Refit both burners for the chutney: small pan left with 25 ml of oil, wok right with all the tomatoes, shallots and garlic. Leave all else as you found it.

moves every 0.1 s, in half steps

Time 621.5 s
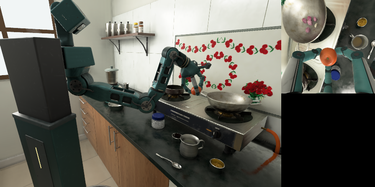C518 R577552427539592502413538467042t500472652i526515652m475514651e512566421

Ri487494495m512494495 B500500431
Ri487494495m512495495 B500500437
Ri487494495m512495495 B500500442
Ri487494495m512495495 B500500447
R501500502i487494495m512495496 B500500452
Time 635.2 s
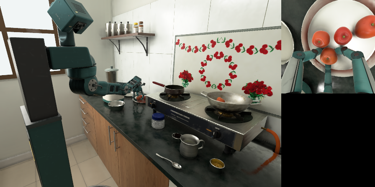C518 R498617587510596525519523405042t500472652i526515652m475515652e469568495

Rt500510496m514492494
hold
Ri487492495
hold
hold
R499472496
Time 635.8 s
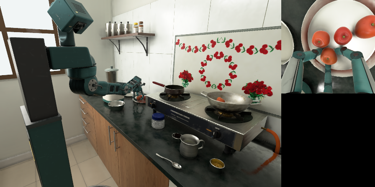C518 R498617587510596525519523405039t500473651i525515652m476514652e469568495

R499442490
R504416482502502499500
R509404473502506499500
R517398464503510497500
R525400456503514495500
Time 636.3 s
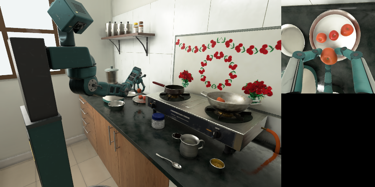C518 R501593580513595527514526404039t500473651i525515652m476514652e470571494

R533404452503516495500
R534402451503516495500i487491495m512492495
R534404451503516495500i487491494m512492495
R536404449503518495500i488491494m512492495
R536406449502518493500i488491495m512492495
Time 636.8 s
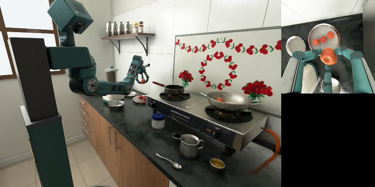C518 R510568567522593528501529404039t500473651i525514652m476514652e475566493

R536410449502518493500i488491495m512491495
R542416441505518495500i488491495m512491495
R546424434505518495500i488491495m512491495
R552438426504518493500i488491495m512491495
R557450420504518493500i488491495m512491495
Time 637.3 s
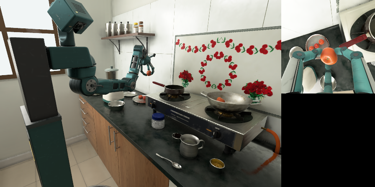C518 R523548549533590528487534407039t500473651i525514652m476514652e482559490

R560466415505518495500i488491495m511491495
R561478413503518495500i488490495m511491495
R563490410502518493500i488490495m511491495
R563498410502518493500i488490495m511491495
R565500410505516495500i488490494m511491495
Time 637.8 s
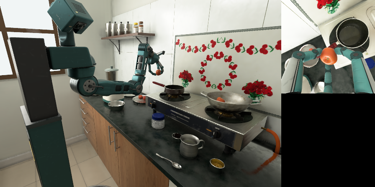C518 R540544525542587526474539411039t500473651i525514652m476514652e494562480

R564500408505516495500i488490494m511491495
R564500408503518495500i488490494m511491495
R565500410503518495500i488490495m511490495
R563500410505516495500i489490495m511490495
R563500410504516493500i489490495m511490495
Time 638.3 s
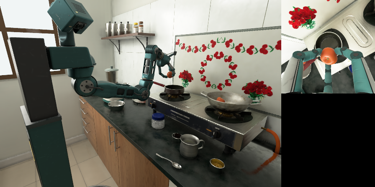C518 R558544501550584522463544418039t500473651i525514652m476514652e505566465

R564500408502518493500i489490495m511490495
R564500408503518495500i489490495m511490495
R565500410505516495500i489490495m511490495
R563500410504516493500i489489495m511490495
R563500410504518493500i489489495m511490495
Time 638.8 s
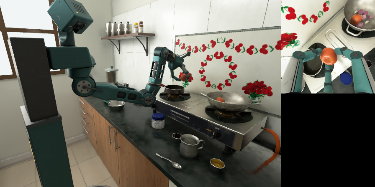C518 R575544476558580517453549427039t500473651i525514652m476514652e513568448

R563500410504518493500i489489495m511490495
R563500410505516495500i489489495m511490495
R564502408505516495500i489489495m511490495
R565504410504516493500i489489495m511490495
R561508411504518493500i489489495m510490495
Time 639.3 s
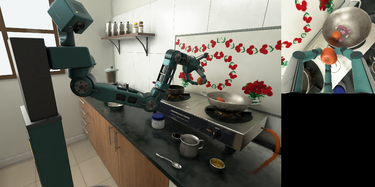C518 R593544452564576511445555437039t500473651i525514652m476514652e516569432

R558512416504516493500i489489495m510490495
R554514425502514493500i489489495m510490495
R542516441503512495500i489489495m510490495
R528512457501510498500i489489495m510490495
R516508475501506498500i489489495m510490495
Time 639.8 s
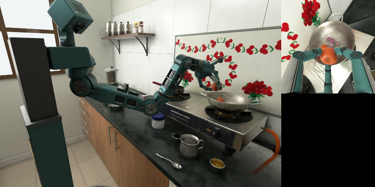C518 R604548435567574505441558445039t500473651i525514652m476514652e517570422

R509504487i489489495m510490495
R505504495i489489495m510490495
Ri489489495m510490495
Ri489489495m510490495
Rt500509497i489489495m510490495
Ri489489495m510490495
Ri489489495m510490495
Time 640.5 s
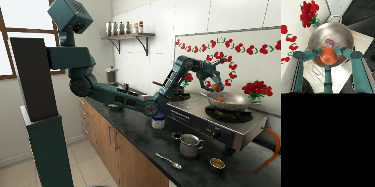C518 R605548434568573505441559445039t500473651i525514652m476514652e517570421

R511502495499500504500i489489495m510490495
R531508485499500513500i490489495m510490496
R548514477499500521500i490489495m510489496
R553522475499500521500i490489495m510489496
R555528475499500521500i490489495m510489495
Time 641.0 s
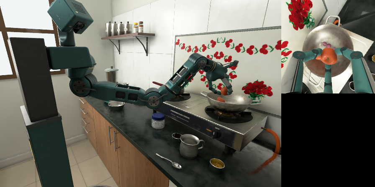C518 R615553429556582505433549445039t500473651i525514652m476514652e520558418

R550540478499500519500i490489495m510489495
R540558487499500511500t500510497i490489495m509489495
R530572496499500504500i490488495m509489495
R521564501i490488495m509489495
R513546503i490488495m509489495
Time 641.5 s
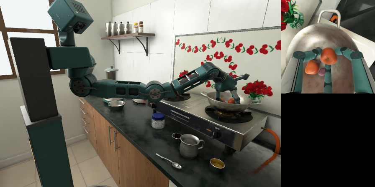C518 R624568427549587504429543444039t500473652i525514652m476514652e521549417

R506528500t500510496i490488495m509489495
R502514501t500509497i490488495m509489495
Ri490488494m509490495
Rt500510496i490488494m508490495
R502510499i490488495m508490496
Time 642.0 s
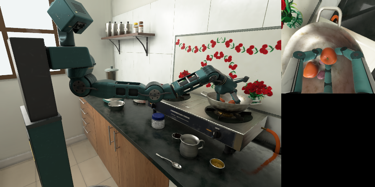C518 R625570427550586504430544444039t500473652i525515652m477514651e521550417

Ri490488495m508490496
Ri490488495m508490496
Ri490488495m508490496
Ri490488495m508490496
Rt500506498i494493497m505494498
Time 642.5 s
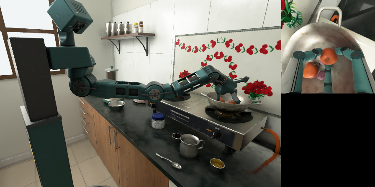C518 R625570427550586504430544444039t500474652i526515652m476514651e521550417

Rt500501500i499499500m501499500
R498506501t500499500i501500500m499500500
R498504499t500499500m499501500
R496492499t500499500i501501500m498501500
R489468499t500498499i502501500m497501500
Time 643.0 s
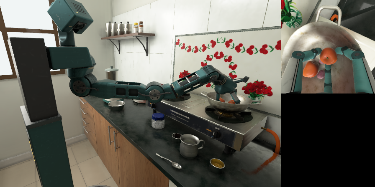C518 R624569427550587504429543444044t500471652i528516652m474515652e521550417

R483438505t500493500i506504500m493504501
R471416516500498500500t500493500m493504500
R462410535500494500500i503502500
R455422556500490500500t500497500m498501500
R451440573501488502500
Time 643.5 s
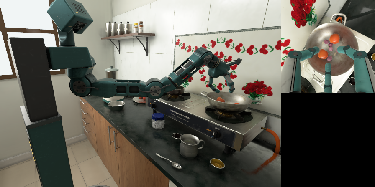C518 R615549436550586507433544441058t500463652i533519652m467519652e522546420

R446460585501486502500
R444474590501486502500
R442488590499486502500
R442496592501488502500
R440498593501488502500
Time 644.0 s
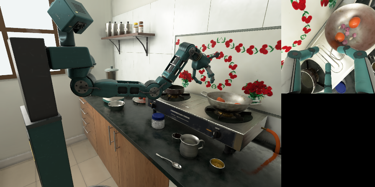C518 R600544460548587513440544433058t500463652i532519652m468519652e520552433

R440500593501488502500
R440500593501486502500
R440502593501486502500
R442500592501488502500
R442500592501488502500
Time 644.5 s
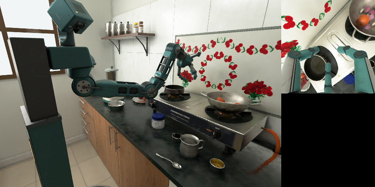C518 R584544485546587519448543427058t500463652i532519652m468519652e516557448

R440500593501488502500
R440500593500488500500
R440498593500488500500
R442498590501486502500
R442500592501486502500
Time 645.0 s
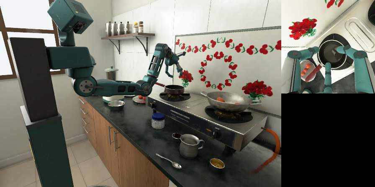C518 R567544510542587524456543421058t500463652i532519652m468519652e508558464

R442500592500488500500
R440500593500488500500
R440500593502488501500
R440500591502488501500
R442498590500486500500
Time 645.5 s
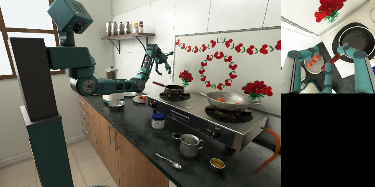C518 R551544535539588529465543417058t500463652i532519652m468519652e498557478

R442500592500486500500
R440504593502488499500
R442512590502488499500
R443524588500486500500
R447542581501484502500
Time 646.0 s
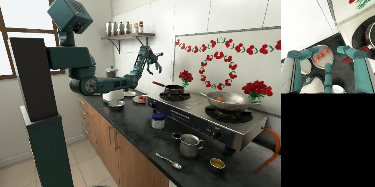C518 R536547560535588533476543413058t500463652i532519652m468519652e487553489

R455562570502484501500
R464582557502484499500
R473594545502484499500
R480602532502486501500
R485608523502488501500
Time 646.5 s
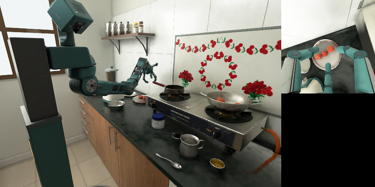C518 R527571573529588539487543411058t500463652i532519652m468519652e480565490

R489608520500488500500
R488604518500488500500
R490594515502488501500
R491582513502490501500
R494562510500492500500
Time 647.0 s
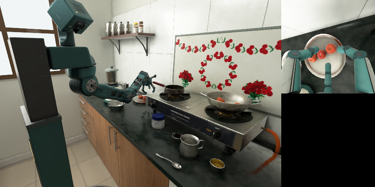C518 R524596577524588542496544410058t500463652i532519652m468519652e477578486

R496544507
R497526505500498500500
R497516503502498499500
hold
hold
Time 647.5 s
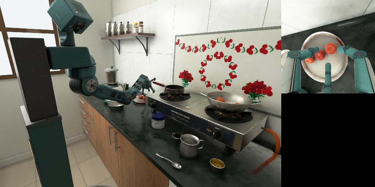C518 R524602578524587543498544410058t500463652i532519652m468519652e476581485

hold
hold
hold
R505518505t500498500i502501500m498501500
R508538508t500497500m497502500
R509550510i502501500
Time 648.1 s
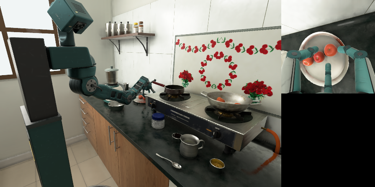C518 R525607579524587543499544410062t500460652i534519652m466520652e477581485

R509550510
R507542511
R504530507
R503520503
R501512502
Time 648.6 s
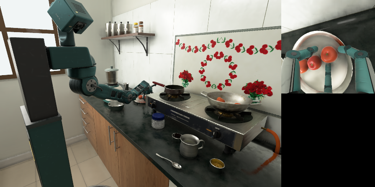C518 R526616582524587543498544410064t500460652i534520652m465520652e477579485

R501506502
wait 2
Rm500500501
hold
R500504500t500504500i496498500m503498500
R502506501m504498500
Rt500504500i496498500m504498500
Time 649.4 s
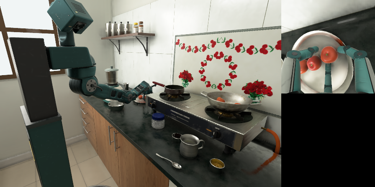C518 R526616582524587543498544410058t500462652i532518652m468518652e477579486

R502504501t500504500i496498500m503498500
Rt500504501i496498501m503498501
Rt500504500i496498500m503498501
Rt500504500i496498500m503498501
Rt500505500i499500500m499500501
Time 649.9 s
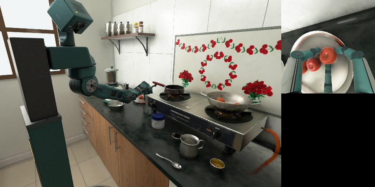C518 R526617582524587543498544410047t500468652i528516653m473516652e477579486

Rt500505500m499501500
Rt500501500i498499499m502499499
Rt500504498i492495497m508496497
R498488499t500508497i486492495m513492495
R496464493t500510496i484491494m515491494
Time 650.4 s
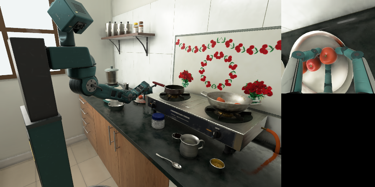C518 R526616582524587542498544410044t500471652i527515652m474515652e477579486

R495434483500502500500
R497412472500504500500i486492495
R503400466499506498500m514492495
R514398461499510498500
R521400457501512498500
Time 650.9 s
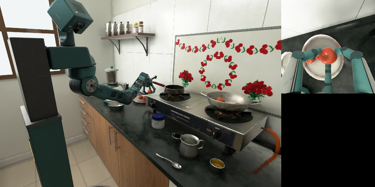C518 R527594574527587542495544411042t500471652i526515652m475515652e478580485

R525400454501514498500
R524402452501514496500
R526402451501514496500
R526406451501514496500
R526406451499514496500
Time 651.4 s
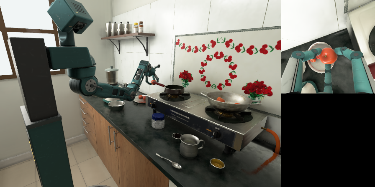C518 R534568562535585539485547413042t500471652i525515652m475514652e483573485

R531412446499516496500
R535418439501516496500
R539430429501516496500
R543442422501516496500
R547456415501516496500
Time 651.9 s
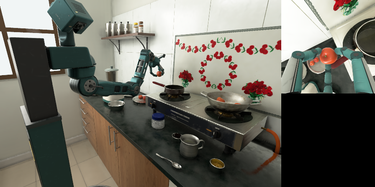C518 R544548544544583534474548416042t500471652i525515652m475514652e491564483

R550472410501516498500
R550484410501516498500
R552494407501516496500
R553498405501514496500
R553500405501514496500
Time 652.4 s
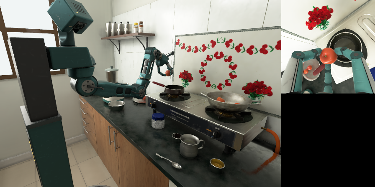C518 R558544519551581529464551421042t500471652i525515652m475514652e501566471

R553500407501514496500
R551502405499514498500
R551500405499514498500
R552498407501516496500
R552500407501514496500
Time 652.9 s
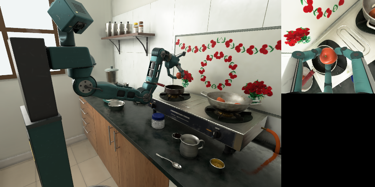C518 R572544493557579523456553427042t500471652i525515652m475514652e509568456

R553500405501514496500
R553500405501514496500
R552500407501516496500
R552500407501516496500
R552500407501514496500
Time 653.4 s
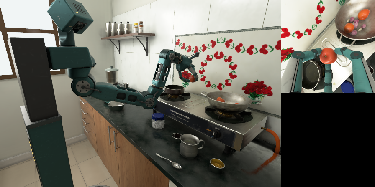C518 R586544468563576515449555434042t500471652i525515652m475514652e515569441

R553504405501514496500
R553506405503514495500
R550508408501514496500
R545512415501514496500
R539512429501512496500
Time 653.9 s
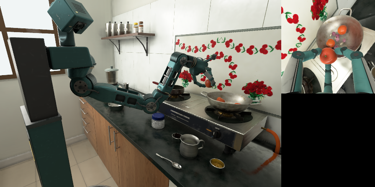C518 R600545443567574508443558442042t500471652i525515652m475514652e517569426

R530512448501508498500
R518510468499506498500
R511506480
R506504490
hold
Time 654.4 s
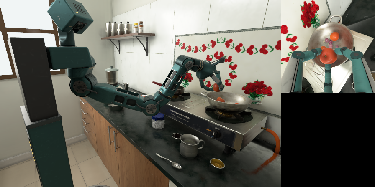C518 R605548434568573505441559445042t500471652i525515652m475514652e517569421

hold
hold
R504502499502504508500
R508504498504508515500
R514506496506512523500
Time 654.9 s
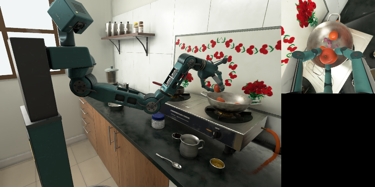C518 R606549433562578504434555448042t500471652i525515652m475514652e518567421

R517508495506516529500
R519510495507516533500
R519516495507516533500
R521524494506516531500
R521534494506516529500
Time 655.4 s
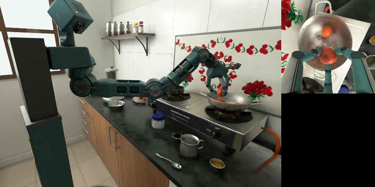C518 R611554432536593502414534463042t500471652i525515652m475514652e521547423

R519552495503512520500
R516568498503506510500
R513564501
R508548500
R504530501
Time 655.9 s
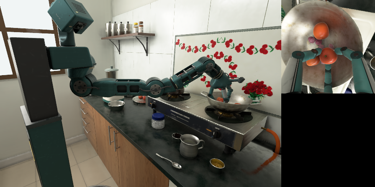C518 R614569431529596502410528467042t500471652i525515652m475514652e522546423

R502518501t500510496i487493495m512492495
Ri487493495m512492495
R500502500i487493495m512491495
hold
Ri487493495m512491495
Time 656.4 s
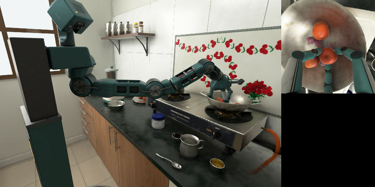C518 R615571432529596502410529467041t500471651i525515652m475514652e522547423

Rt500507498i490495497m509493497
Rt500502499i497498499m503498499
R500500500t500499500i501500500m499500500
R500498500t500499500i501501500m499501500
R498492501t500498500i501501500m499501500
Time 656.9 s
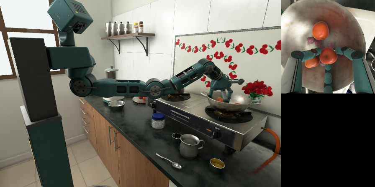C518 R615570431529596502410528467046t500470652i527516652m473516652e522547423

R494470502t500498500i502501500m498501500
R490444503t500494500i505503500m495503500
R478422518500496500500m495503500
R466416536500492500500
R454430560501486498500t500498501
